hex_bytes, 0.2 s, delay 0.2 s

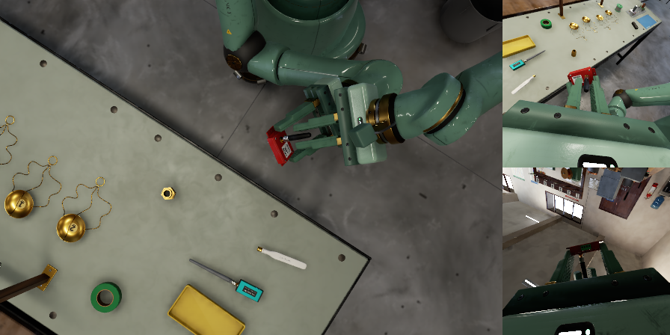R 70 727 87, -79 -26 -55, 42 43 -80, 49. L 89 688 90, -77 63 -8, -14 -5 99, 17. Camera 942, 1 100 6, 100 -1 0

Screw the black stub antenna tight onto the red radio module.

800800800800800800A4D8088067FF7F17FF2BAD8D
